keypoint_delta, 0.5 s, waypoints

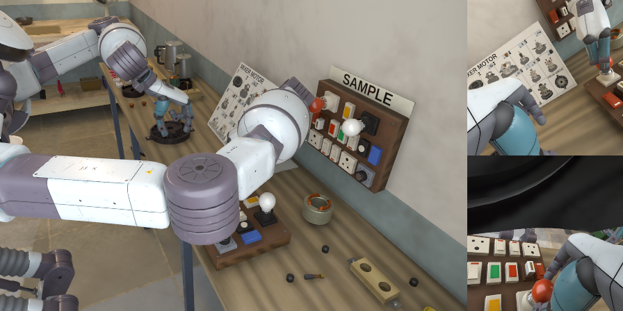R 48 562 813, -1 100 0, -99 -1 14, 24, tips 21 28 153, 22 92 155, 9 54 93. L -163 515 944, 0 100 0, -89 0 -45, 31, tips 21 -23 153, 21 -93 155, 9 -55 93. Camera 686, 2 54 84, 100 -4 0

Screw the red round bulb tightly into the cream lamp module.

R499505500479501495521501505t501521495i503479496m500499496 L500500500496500498504500502t500501500i500500500m500500500
